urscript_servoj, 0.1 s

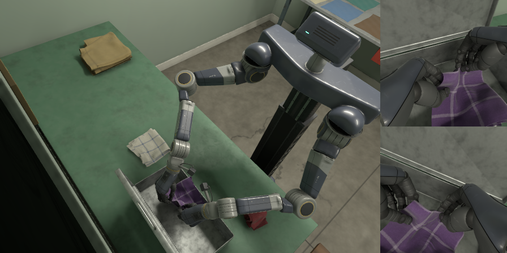R joints 28 74 -101 68 61 -36 62, 635 -55 908, -3 38 -92, 100 0 -3, 0, tips 13 48 121, 21 58 126, 4 56 125, -13 52 122, -27 54 110. L joints 20 50 -58 63 57 -56 33, 606 7 906, -22 -54 -81, -97 11 19, 0, tips 16 -44 122, 21 -58 126, 4 -57 125, -12 -51 122, -28 -53 109. Torso joints 635. Base. Camera 935 265 2041, -44 -40 -80, -77 63 10
servoj([0.4825, 1.2920, -1.7603, 1.1887, 1.0642, -0.6266, 1.0875]) # right
rq_move(255) # right
set_thumb([0.013, 0.048, 0.121]) # right
set_index([0.021, 0.058, 0.126]) # right
set_middle([0.004, 0.056, 0.125]) # right
set_ring([-0.013, 0.052, 0.122]) # right
set_little([-0.027, 0.054, 0.110]) # right
servoj([0.3486, 0.8744, -1.0192, 1.0946, 1.0007, -0.9816, 0.5724]) # left
rq_move(255) # left
set_thumb([0.016, -0.044, 0.122]) # left
set_index([0.021, -0.058, 0.126]) # left
set_middle([0.004, -0.057, 0.125]) # left
set_ring([-0.012, -0.051, 0.122]) # left
set_little([-0.028, -0.053, 0.109]) # left
set_torso([0.635])
set_base([0.000, 0.000, 0.0000])

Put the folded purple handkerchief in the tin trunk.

servoj([0.4685, 1.2720, -1.7601, 1.1540, 1.0341, -0.5928, 1.0860]) # right
set_thumb([0.018, 0.068, 0.111]) # right
set_index([0.020, 0.040, 0.118]) # right
set_middle([0.004, 0.050, 0.122]) # right
servoj([0.3345, 0.8737, -1.0122, 1.0614, 1.0075, -0.9532, 0.5449]) # left
set_thumb([0.019, -0.065, 0.111]) # left
set_index([0.020, -0.040, 0.119]) # left
set_middle([0.004, -0.050, 0.121]) # left
set_ring([-0.012, -0.052, 0.122]) # left
set_little([-0.027, -0.054, 0.109]) # left
set_base([0.000, 0.000, 0.0001])
